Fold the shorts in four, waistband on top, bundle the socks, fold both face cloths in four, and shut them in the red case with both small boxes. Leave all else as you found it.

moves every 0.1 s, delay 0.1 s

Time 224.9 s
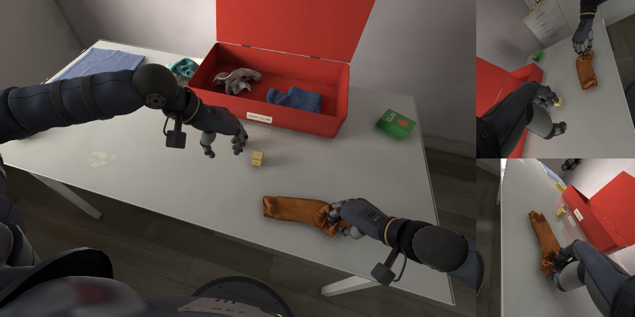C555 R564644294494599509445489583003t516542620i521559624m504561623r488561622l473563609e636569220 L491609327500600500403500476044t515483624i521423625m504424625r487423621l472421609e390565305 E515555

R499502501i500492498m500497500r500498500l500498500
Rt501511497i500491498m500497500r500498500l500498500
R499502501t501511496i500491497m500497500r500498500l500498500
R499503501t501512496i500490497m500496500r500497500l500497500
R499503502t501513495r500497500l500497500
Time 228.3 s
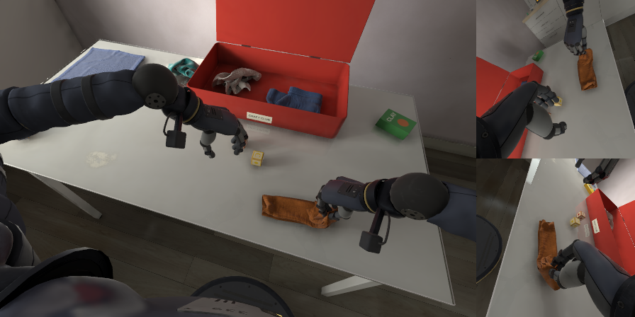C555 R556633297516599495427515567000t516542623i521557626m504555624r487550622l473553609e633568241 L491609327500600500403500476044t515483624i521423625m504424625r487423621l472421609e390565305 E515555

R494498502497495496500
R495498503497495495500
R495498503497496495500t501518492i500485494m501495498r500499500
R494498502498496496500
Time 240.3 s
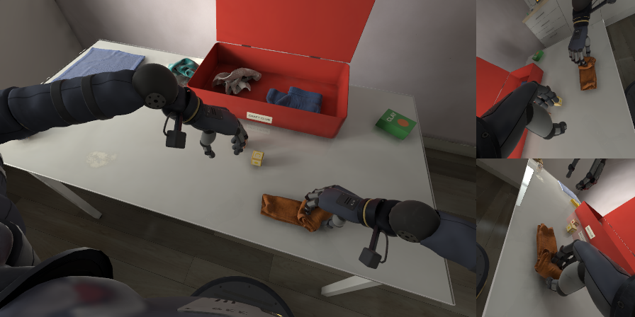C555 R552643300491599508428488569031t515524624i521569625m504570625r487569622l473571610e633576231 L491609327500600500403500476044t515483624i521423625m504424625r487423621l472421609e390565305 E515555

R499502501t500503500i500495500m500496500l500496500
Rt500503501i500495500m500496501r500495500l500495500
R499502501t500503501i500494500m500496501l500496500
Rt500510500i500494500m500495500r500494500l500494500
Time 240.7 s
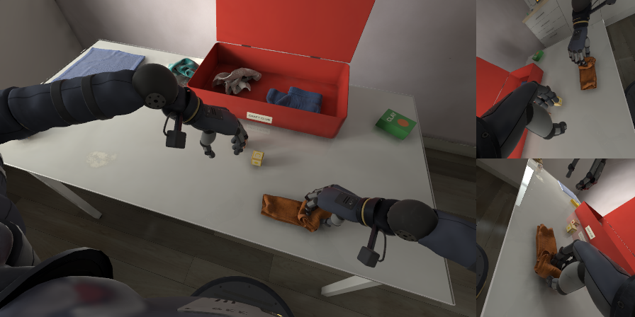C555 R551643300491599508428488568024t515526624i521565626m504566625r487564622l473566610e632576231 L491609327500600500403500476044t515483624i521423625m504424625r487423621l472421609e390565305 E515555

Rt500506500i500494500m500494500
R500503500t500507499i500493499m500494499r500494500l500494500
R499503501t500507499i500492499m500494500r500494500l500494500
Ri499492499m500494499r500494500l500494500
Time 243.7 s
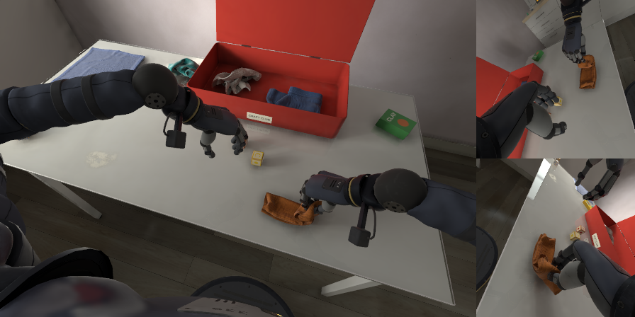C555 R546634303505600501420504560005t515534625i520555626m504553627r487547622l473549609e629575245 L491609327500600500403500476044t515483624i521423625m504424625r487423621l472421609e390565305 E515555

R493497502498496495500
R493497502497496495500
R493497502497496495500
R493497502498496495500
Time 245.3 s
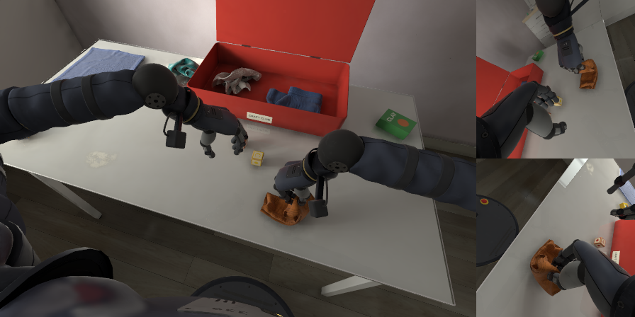C555 R536631306536593492414536536004t516534625i520555626m503552626r487547622l473549609e613573272 L491609327500600500403500476044t515483624i521423625m504424625r487423621l472421609e390565305 E515555

R493501502497496495500
R493501502498496495500
R493501501498496495500
R494501501498496495500
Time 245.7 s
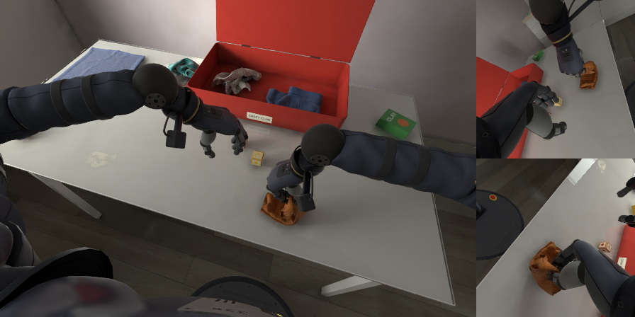C555 R533632307543590491415543529004t516535625i520555626m503552626r487547622l473549609e607573278 L491609327500600500403500476044t515483624i521423625m504424625r487423621l472421609e390565305 E515555

R493502502498496495500
R493503502497496495500
R493504502497496495500
R494505502498496495500
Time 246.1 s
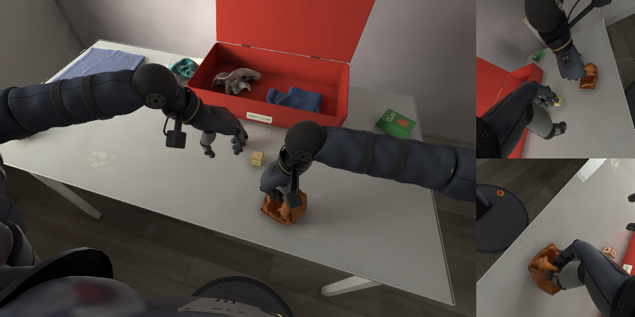C555 R530633307550586491417551523004t516535625i520555626m503552626r487547622l473549609e601572283 L491609327500600500403500476044t515483624i521423625m504424625r487423621l472421609e390565305 E515555

R494505502498496495500
R494506501498496495500
R494508501498496496500e487499508
R495511501498497497500
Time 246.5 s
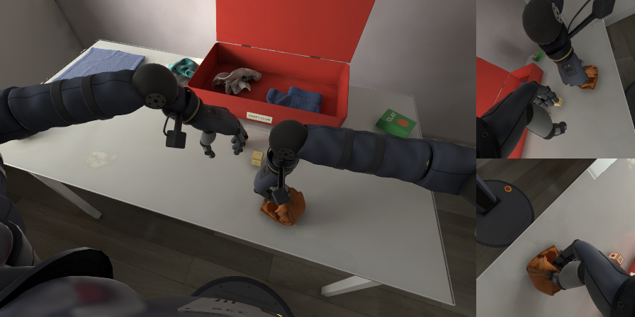C555 R528635308557582491420557516004t517535625i520555626m503552626r487547622l473549609e595573287 L491609327500600500403500476044t515483624i521423625m504424625r487423621l472421609e390565305 E515555

R496511501499498498500
R497511500499498498500
R498509501499498498500
R499506501
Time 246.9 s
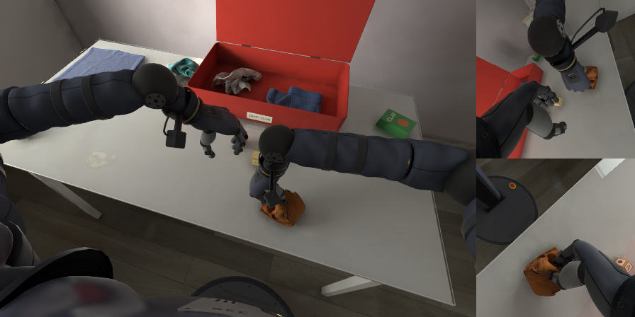C555 R526639309560579491421561512004t517535625i520555626m503552626r487547622l473549609e591574289 L491609327500600500403500476044t515483624i521423625m504424625r487423621l472421609e390565305 E515555

R499503500
hold
hold
hold
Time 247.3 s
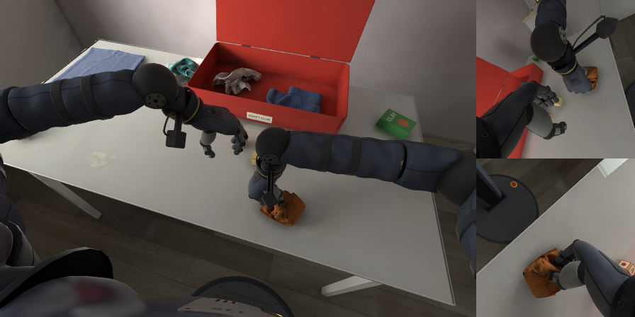C555 R526641309561579491422562511004t517535625i520555626m503552626r487547622l473549609e590575289 L491609327500600500403500476044t515483624i521423625m504424625r487423621l472421609e390565305 E515555

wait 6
R499500500500499499500
R497499501
R495498502500499499500
R494498502500498498500
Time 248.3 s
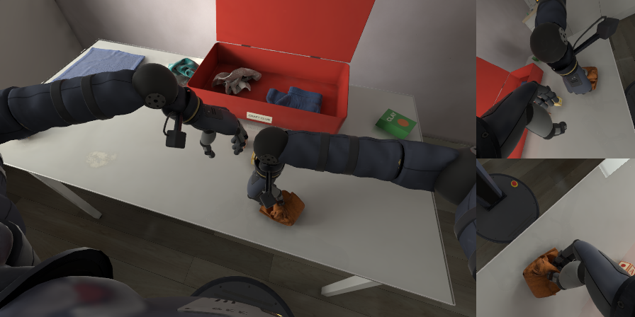C555 R525641309562578492422562510004t517535625i520555626m503552626r487547622l473549609e589574289 L491609327500600500403500476044t515483624i521423625m504424625r487423621l472421609e390565305 E515555

R492499502500497497500
R490500502500497498500
R491501502500498498500
R493502501500498499500
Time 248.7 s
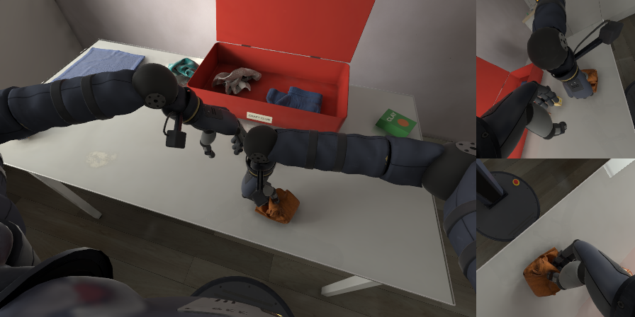C555 R522640310564576494424565507004t517535625i520555626m503552626r487547622l473549609e584574291 L491609327500600500403500476044t515483624i521423625m504424625r487423621l472421609e390565305 E515555

R494502501500498499500
R496501501
R498501500
hold
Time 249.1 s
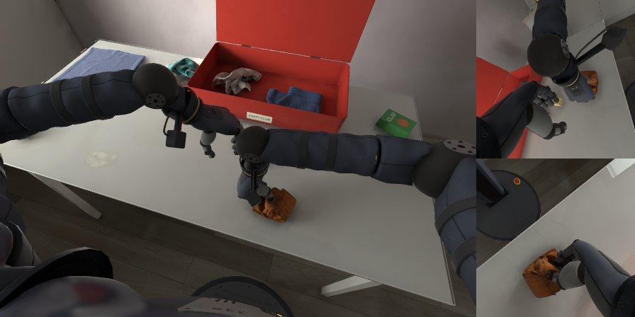C555 R520641311566575495425566506004t517535625i520555626m503552626r487547622l473549609e581574292 L491609327500600500403500476044t515483624i521423625m504424625r487423621l472421609e390565305 E515555

R500500500500499500500
hold
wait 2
Rt500522492i500489496m501494497r500503500l499502501
Rt499509496i501499498m501503499r500511501l498510501
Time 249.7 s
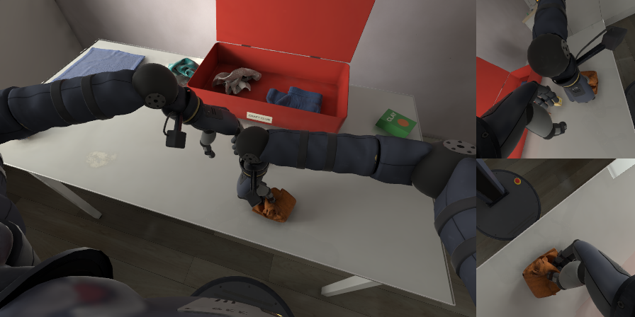C555 R519641311566575496425566505004t517535625i520555626m503552626r487547622l473549609e581575293 L491609327500600500403500476044t515483624i521423625m504424625r487423621l472421609e390565305 E515555

Rt498496499i501509500m501513500r500515501l499516501
Rt498491499i500511499m501513499r500514500l500517500
Rt498490500i500511500m501513499r501508499
Rt499493500i500506500m500509499r500507499l501506499
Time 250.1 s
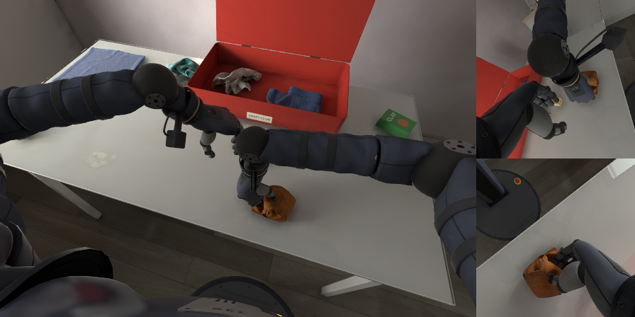C555 R519641311566575496425566505020t515529624i521564625m504564625r487562622l472566610e581574293 L491609327500600500403500476044t515483624i521423625m504424625r487423621l472421609e390565305 E515555

Rt500498500i500501500m500507500
Rr500503500
Rt500503500m500504501r500498500l500497500
Rt501508499i500498500m500501501r500497500l500496500
Rt501513497i500495499m500498500
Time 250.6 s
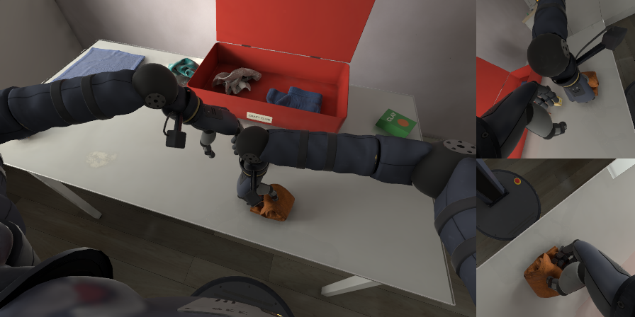C555 R519641311566575496425566505027t515526624i521568625m504569624r487567622l473570609e581574293 L491609327500600500403500476044t515483624i521423625m504424625r487423621l472421609e390565305 E515555

Rt501515496i500493498m500497500
Rt500508498i500495499r500498500l500499500
Rl500498500
Rt500499501i500499500r500498500
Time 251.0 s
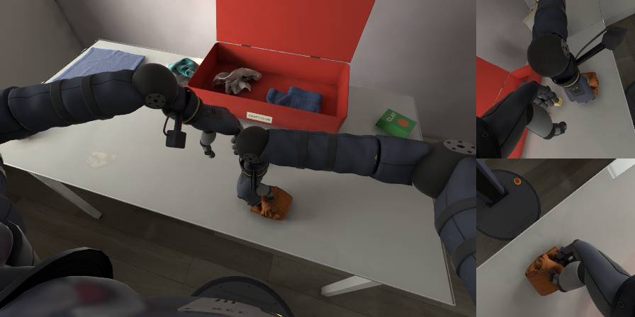C555 R519641311566575496425566505011t516539621i521563624m504566624r487565622l473566609e581574293 L491609327500600500403500476044t515483624i521423625m504424625r487423621l472421609e390565305 E515555

Rt500498501m500500501r500498500l500498500
Rt500497501i500501500
Rt500497501l500498500
Rr500499500
hold
Rt500499500m500501500
R499500500t500498500i500501500r500501500l500502500 L498500501500499500500
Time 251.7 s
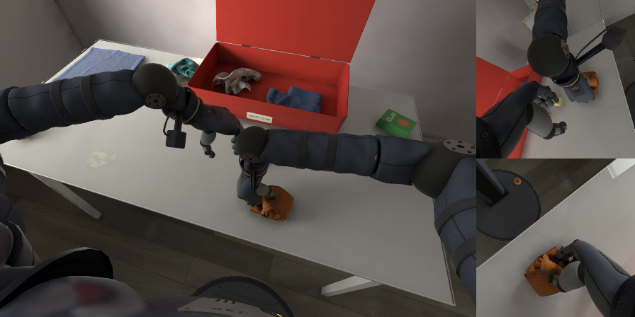C555 R519641311566575496425566505016t516534623i521564625m504565625r487561622l473562609e581574293 L491609327500600500403500476044t515483624i521423625m504424625r487423621l472421609e390565305 E515555

R499499500t500494501i500503501m500503501r500505500l500506500 L494499502500498500500
R498498500t500492501i500505501m500504501r500508500l500508500 L490499503500497500500
R497497500t500493501r500507500l500507500 L487499504500497500500
R496497500 L483499505500496500500
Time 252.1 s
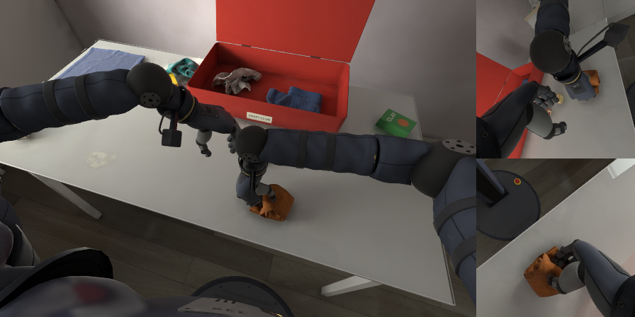C555 R519640311566575496425566505026t515527624i521568625m504568625r487567622l473569609e580574293 L488608328500600500404500473044t515483624i521423625m504424625r487423621l472421609e388564303 E515555

R496496500m500502500 L479498506500494500500
R497494501t500491500i500509500m500510500r500509500l500509500 L476498508500493500500
R497493501500501501500t500489500i500510500m500510500r500510500l500510500 L475498508500492500500
R497491501500502505500 L475499508500492500500
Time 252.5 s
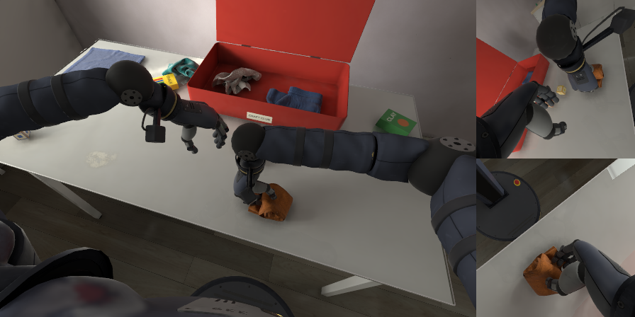C555 R517638311566575496425566505039t515521625i521574626m504575626r487574622l473577609e579574293 L479608331500600500407500464044t515483624i521423625m504424625r487423621l472421609e382562297 E515555

R499489500501503508500t500496500 L476499507500493500500
R500487500501503510500 L477499506500493500500
R500487500501503511500t500499500i500501500m500501500r500501500l500501500 L478499506500493500500
R500488501501503511500t500491500i500509500m500509500r500509500l500509500 L480499505500493500500
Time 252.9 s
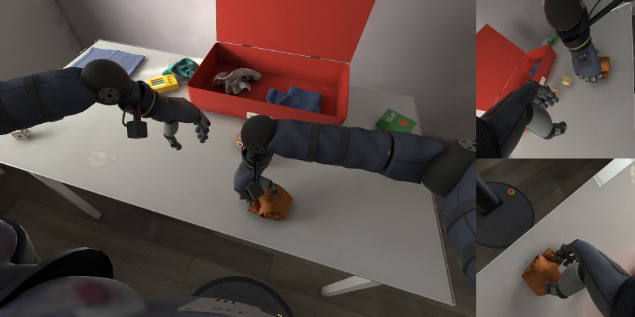C555 R516634311558582495419558508050t515514625i521579626m504579626r487579622l473581609e584573292 L470607334500600500410500455044t515483624i521423625m504424625r487423621l472421609e376558289 E515555

R501490501501504510500t500483500i500518500m500517500r500518500l499515497 L482499505500493500500
R502491500501504510500t500479499i500518500m500521499r500521500l499516495 L483500504500494501500
R503492499502505510500m500514499l500509496 L484500504500495501500
R504493499502505509500i500507499l500507497 L485500504500495500500
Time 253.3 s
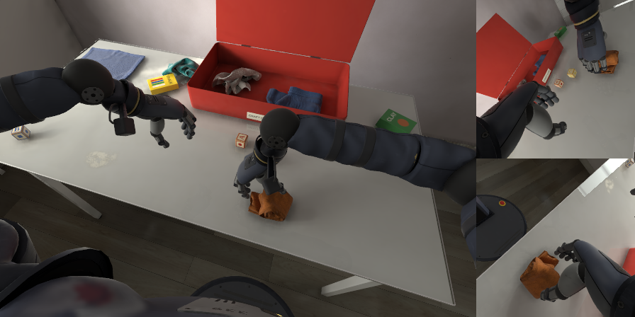C555 R516630311544590493411544514082t515499625i521596626m504595626r487597622l472595607e591574288 L462607336500600500415500447044t515483624i521423625m504424625r487423621l472421609e373556283 E515555

R505493499502505509500t500498500m500502500e520500488 L485500504500495500500
R506493500502505510500 L486500503500496500500
R507494500503505510500 L487500503500496500500
R508495498503505509500 L488500503500496500500
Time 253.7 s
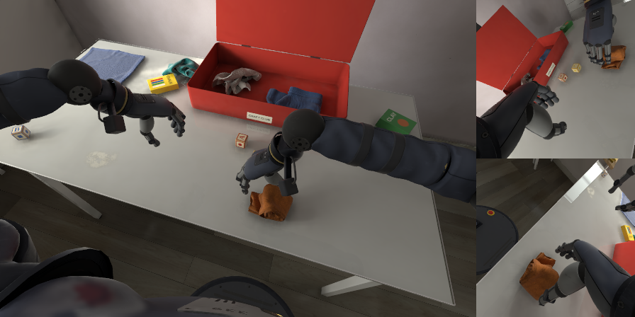C555 R517627311530595494407531522096t515491624i521602625m504602625r487603622l473600604e600575283 L456607337500600500419500441044t515483624i521423625m504424625r487423621l472421609e370553278 E515555

R509495498502505509500 L489499503500495500500
R509496499502504509500 L491499502500496500500
R508497499502504508500 L492500501500496500500
R507499499502503506500 L494500501
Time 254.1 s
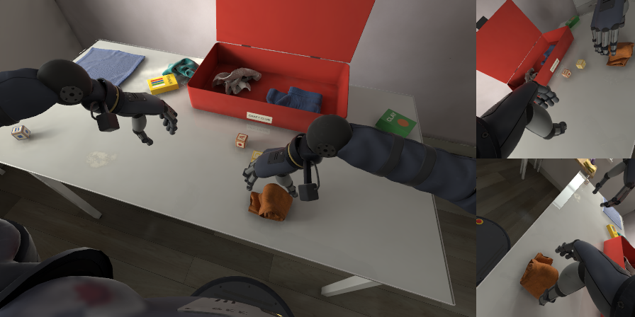C555 R521625311515599496406515530096t515491624i521602625m504602625r487603622l473600604e608577275 L450607339500600500423500436044t515483624i521423625m504424625r487423621l472421609e369551275 E515555

R507499499501503505500 L496500501500498501500
R505499499501502504500 L497500501500498501500
R504500500501501503500 L498500500500498500500
hold
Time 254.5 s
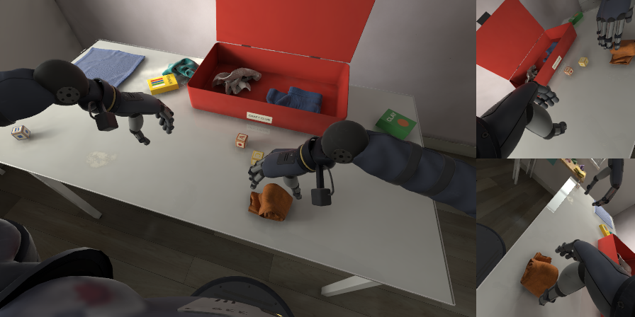C555 R523625310508600497406509533096t515491624i521602625m504602625r487603622l473600604e613578270 L449607339500600500426500433044t515483624i521423625m504424625r487423621l472421609e369551274 E515555

hold
hold
R499503499500500501500t500496499i500503499m500504500r500504500l499504498
R499506498500499502500 L500500500
R499510497500498502500
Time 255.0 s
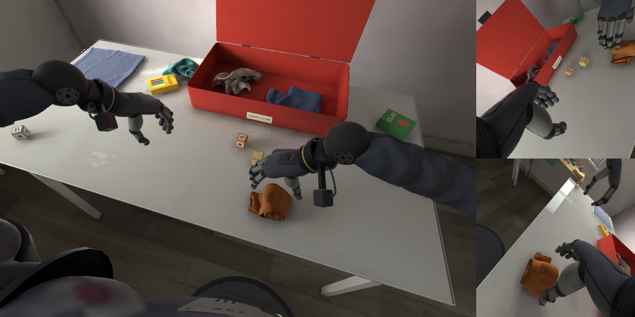C555 R523625310507600498406507534096t515491624i521602625m504602625r487603622l473600604e614579269 L448607339500600500426500433044t515483624i521423625m504424625r487423621l472421609e368551273 E515555

R498513496501497502500
R497518496501497503500
R498521497501497504500
R498522498501497503500
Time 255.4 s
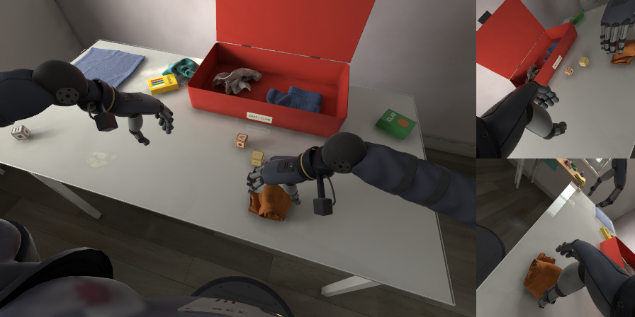C555 R522631309503600499405503530096t515488623i521605624m504606625r487607622l472604602e614582266 L448607339500600500426500433044t515483624i521423625m504424625r487423621l472421609e368551273 E515555

R499521499501498502500
R499519499
R499516499
R499512500
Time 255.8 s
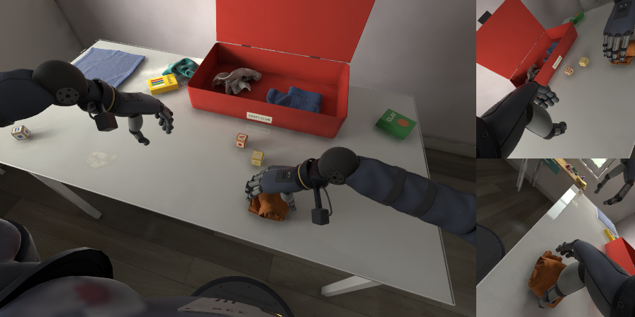C555 R521640308500600500404500527096t515488623i521605624m504606625r487607622l472604602e613587264 L448607339500600500426500433044t515483624i521423625m504424625r487423621l472421609e368551273 E515555

R500508500
R500505500
hold
R500500500
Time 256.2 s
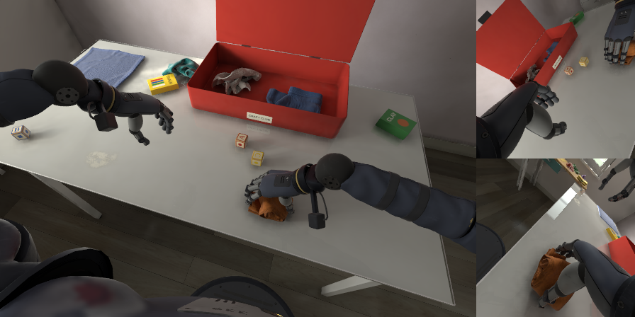C555 R521644308500600500404500527096t515488623i521605624m504606625r487607622l472604602e612588263 L448607339500600500426500433044t515483624i521423625m504424625r487423621l472421609e368551273 E515555

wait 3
R500501500
R500502500
R500503500
R500502500
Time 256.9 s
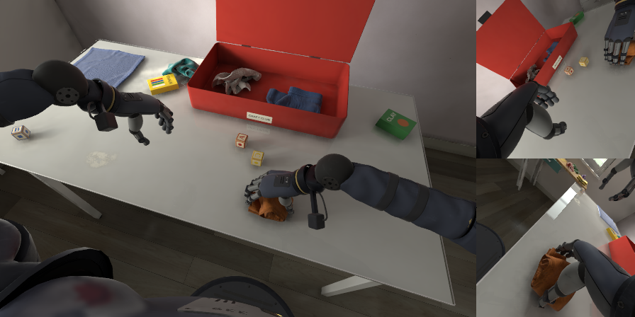C555 R521644308500600500404500527096t515488623i521605624m504606625r487607622l472604602e612589263 L448607339500600500426500433044t515483624i521423625m504424625r487423621l472421609e368551273 E515555

R500502500t500502500i500497501m500499500r500496500l500497501
R500502500t500503501i500498501m500497500r500497500l500498501
R500502500t500506501i500495501m500495500r500497500l500498501
Rt500505501m500499500r500494500l500497502
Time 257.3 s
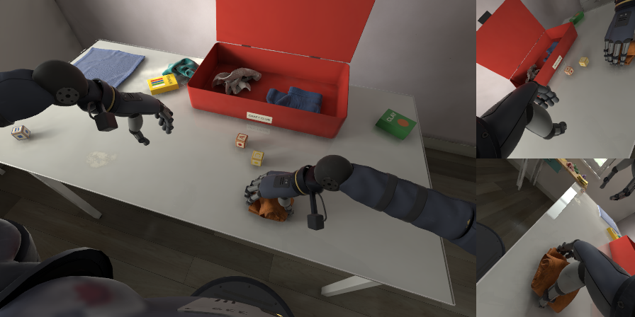C555 R521645308500600500404500527096t515489623i521603625m504605625r487604622l472602603e612589263 L448607339500600500426500433044t515483624i521423625m504424625r487423621l472421609e368551273 E515555

R501502499t500511503i500493502m500498501r500493500l500495503
Rt500519503i499489502m500495501r500493500l500495503
Rt500517502
R500502500t500512501
